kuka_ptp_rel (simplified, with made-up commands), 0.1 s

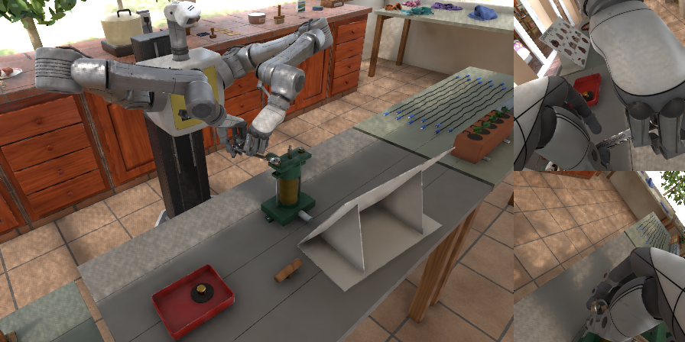R joints 117 71 -100 123 138 -42 -52, 515 -110 201, 17 4 -99, -26 97 -1, 5, tips 17 40 134, 26 61 135, 6 61 136, -11 43 71. L joints 108 44 -86 102 119 -42 7, 584 -89 221, -17 -10 -98, -33 94 -4, 10, tips 17 -32 122, 18 -69 124, 7 -47 80, -11 -43 71. Torso joints 595. Base. Camera 1269 -652 765, -63 53 -57, 65 76 -3

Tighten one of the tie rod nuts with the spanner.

R: PTP_REL {A1 0.33, A2 -0.13, A3 -0.29, A4 0.25, A5 -0.45, A6 0.42, A7 0.93}
R: GRIP(0.0)
L: GRIP(9.8)
